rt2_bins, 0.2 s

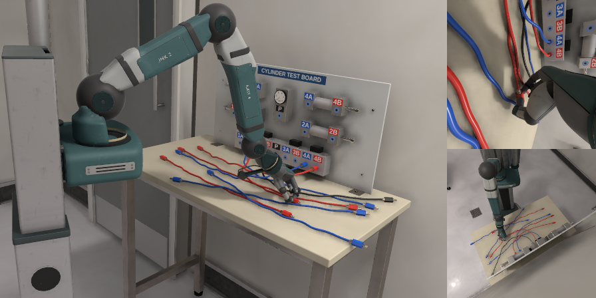R 619 -71 854, 27 -50 -82, 83 55 -6, 3, tips 17 34 105, 18 61 107, 6 43 67. Base. Camera -114 -1030 1396, 42 85 -31, 90 -43 5

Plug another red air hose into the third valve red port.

0 129 128 130 128 128 128 255 128 128 129 127 129 129 128 128 127 128 128 128
